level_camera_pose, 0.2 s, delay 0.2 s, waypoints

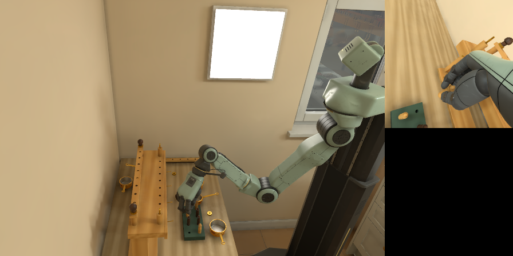R 34 935 886, -5 100 4, -60 0 -80, 5, tips 20 45 148, 31 68 149, 8 70 150, -14 51 67. Base. Camera 1147, 3 51 86, 100 -5 0
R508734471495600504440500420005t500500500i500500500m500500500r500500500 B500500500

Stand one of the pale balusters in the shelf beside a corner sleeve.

R498709464491600504439498421000t500514495i499494498m500491496
